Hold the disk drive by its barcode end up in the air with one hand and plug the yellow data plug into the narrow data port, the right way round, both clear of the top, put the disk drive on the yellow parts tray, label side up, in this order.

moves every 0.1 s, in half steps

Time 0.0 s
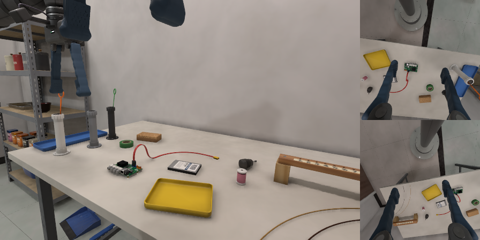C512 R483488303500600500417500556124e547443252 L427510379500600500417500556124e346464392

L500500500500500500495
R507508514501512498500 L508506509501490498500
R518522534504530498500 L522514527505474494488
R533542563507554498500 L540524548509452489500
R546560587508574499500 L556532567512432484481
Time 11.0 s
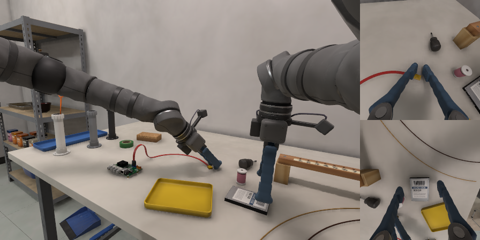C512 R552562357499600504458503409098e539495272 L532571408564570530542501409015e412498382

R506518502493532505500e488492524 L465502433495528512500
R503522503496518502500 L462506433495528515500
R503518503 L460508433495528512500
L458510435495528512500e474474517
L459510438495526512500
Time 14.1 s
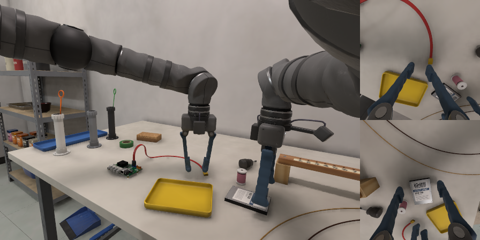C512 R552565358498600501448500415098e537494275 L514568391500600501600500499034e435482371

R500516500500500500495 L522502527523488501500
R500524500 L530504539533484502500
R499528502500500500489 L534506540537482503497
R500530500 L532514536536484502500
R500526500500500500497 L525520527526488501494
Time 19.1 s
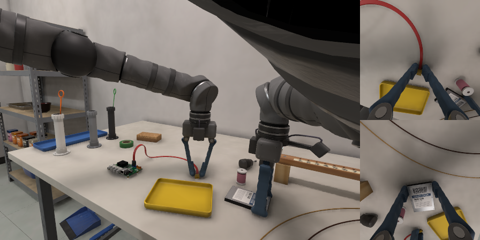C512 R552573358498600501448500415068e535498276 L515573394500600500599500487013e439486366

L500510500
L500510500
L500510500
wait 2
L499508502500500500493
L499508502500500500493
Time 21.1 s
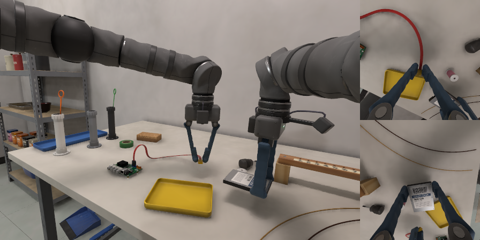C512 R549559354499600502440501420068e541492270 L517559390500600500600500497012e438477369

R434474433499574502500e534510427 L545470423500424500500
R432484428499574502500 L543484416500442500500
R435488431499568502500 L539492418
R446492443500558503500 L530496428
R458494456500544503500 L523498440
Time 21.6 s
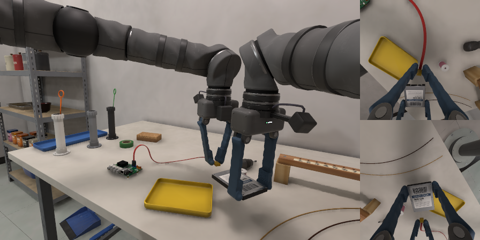C512 R537555341500600503410501457068e546496257 L525555375500600500595500532012e444475362

R474496475500528503500 L514498459
R488498487499514502500 L509500474
L505500485
R498500499
hold
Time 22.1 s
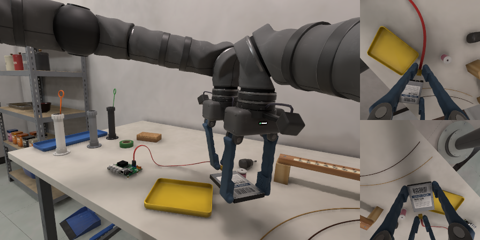C512 R533554338499600502405500468068e547497254 L527555369500600500595500532012e446475360

hold
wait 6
L502500491498500499500
L506500484497500497500
L507500480
L506500481
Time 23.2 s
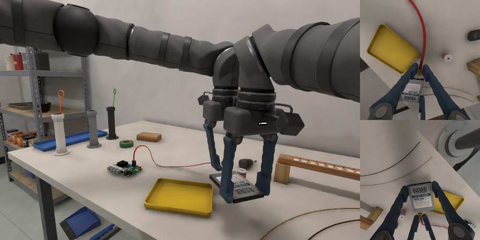C512 R533554338499600502405500468068e547497254 L528555367501600499595500532012e445475361

L506500484
L505500485
L505502488497500500500
L505502488
L503502487
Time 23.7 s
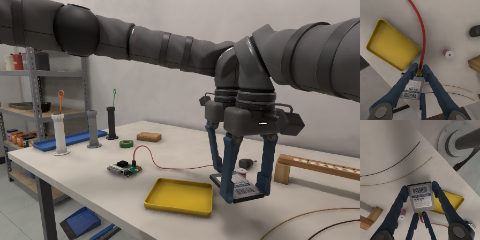C512 R533554338499600502405500468068e547497254 L529555365501600498595500532012e446476360

L505502485496500499500
L504502483496502499500
L507504480
L507504477496502499500
L508504475493502499500
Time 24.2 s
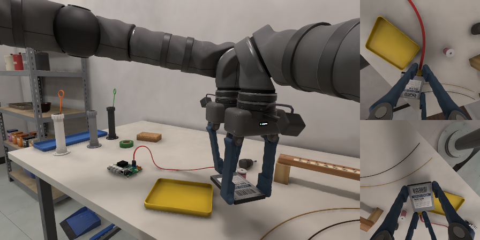C512 R534554337499600502405500469068e547497254 L529555363501600497595500532012e447476359

L507504474
L508504472493502499500
hold
hold
L502500486497502500500
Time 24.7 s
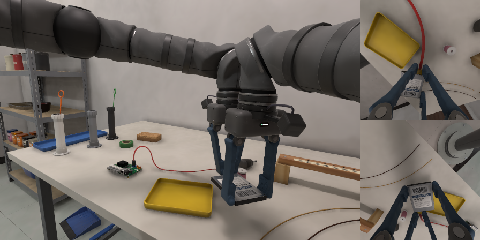C512 R534555337499600501405500469068e547497254 L530556362502600495595500531012e447477358

L498496493502500501500
L496494502504498501500
L495494506507498501500
L495496506
hold
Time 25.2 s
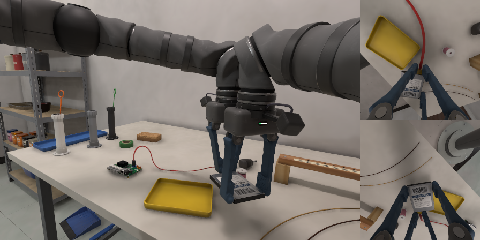C512 R533554338499600502405500468068e547497254 L529555363501600498595500532012e446476359

L499498502
hold
hold
L500498503
L498498506503500500500
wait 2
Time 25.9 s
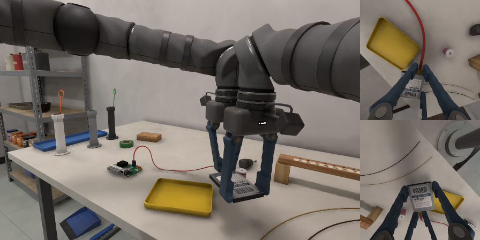C512 R533554338499600503405500468068e547497254 L529554363501600499595499532012e446475360

hold
hold
L502500501500500500500
L501502498499500502522
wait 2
L500500500500500500500
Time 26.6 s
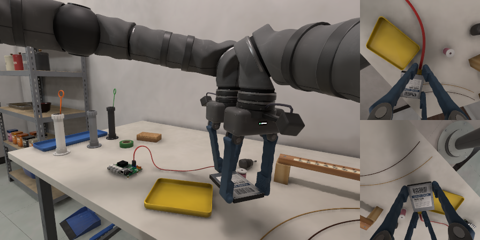C512 R533554338499600502405500468068e547497254 L529555363501600499595500532016e447475359

L500500500
hold
L499496502
L495480515
L488460532
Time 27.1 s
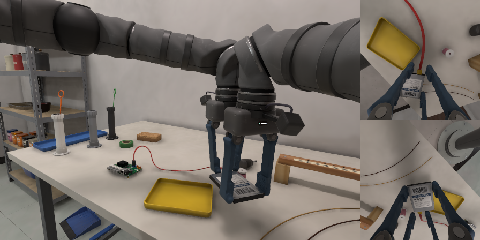C512 R533554338499600502405500468068e547497254 L529554364501600499595500532034e446475359

L477442560
R497500503500498500500 L464436582
R488502514500484500500 L455438601
R476506527500466500500 L447448610
R464508545500444500500 L446454615
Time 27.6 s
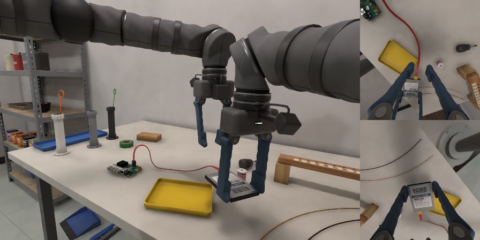C512 R531555340499600502409500458068e546497256 L521542382501600499595500532034e440468367

R453510557500430500500 L443458618
R447512565500420500500 L443456618
R445514566501414498500 L442458616
R449514562503414500500 L446460609
R454516556502416501500 L451464600
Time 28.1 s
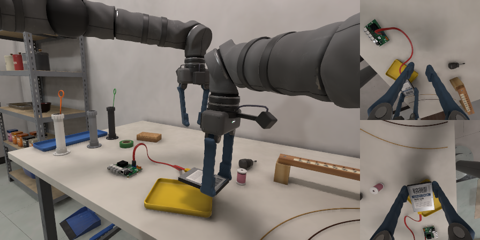C512 R521557353498600501445500416068e541494269 L510533405501600498595500532034e433463374

R458524551502436501500 L461470582
R459536547502458501500 L469478563
R469538536 L482486540
R479536524
R488526514 L498498506
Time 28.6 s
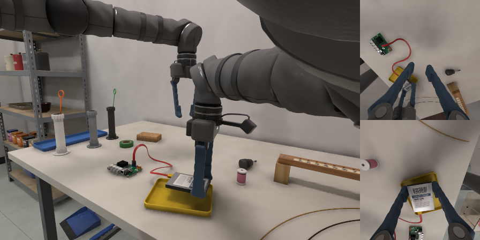C512 R515564360497600501467500406068e534495278 L505530415501600498595500532034e432462374

R493516508
R496508505
hold
hold
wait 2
R501510498
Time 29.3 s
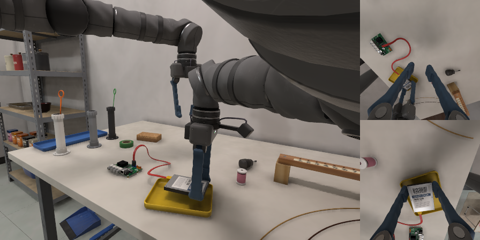C512 R514566361497600501467500406068e533496279 L505530415501600499595500532034e432462374

R503520497
R503528497
R501530498
R500526500
R500520500
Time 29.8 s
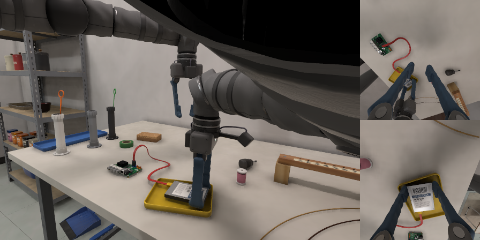C512 R514571361497600501467500406068e533499278 L505530415501600499595500532034e432462374

R500512500
R500508500500498500510
hold
hold
R500502500
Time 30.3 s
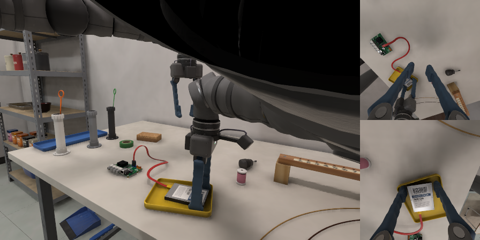C512 R514572361497600501467500405079e532500278 L505530415501600499595500532034e432462374

hold
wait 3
R500478500
R501450498
R508416497
R515392495
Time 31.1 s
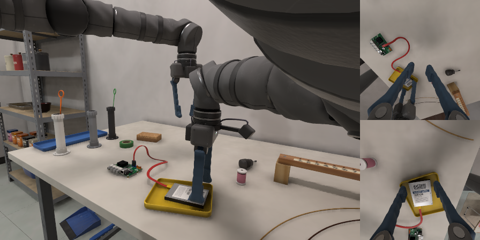C512 R515564361497600501467501405079e534496278 L505530415501600499595500532034e432462374

R526382491
R533380489
R535400488
R528426489
R517458493
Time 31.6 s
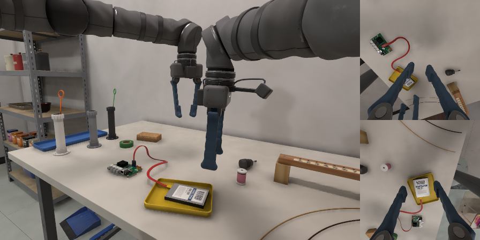C512 R521544359497600502467501405079e539483276 L505530415501600499595500532034e432462374

R508480497
hold
hold
hold
hold
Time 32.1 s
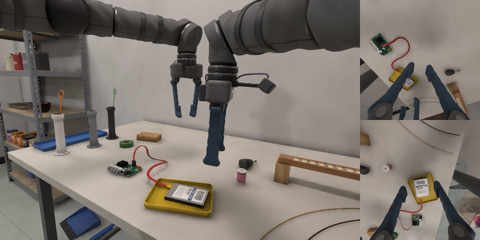C512 R521542358497600501467500405079e539482275 L505530415501600499595500532034e432462374

hold
hold
hold
hold
hold
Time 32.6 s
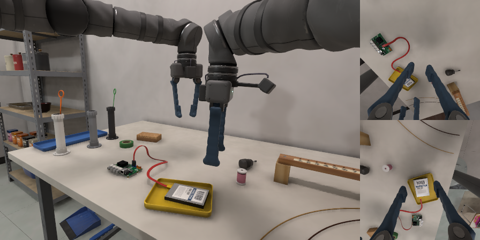C512 R521542358497600501467500405079e539482276 L505530415501600499595500532034e432462374

done
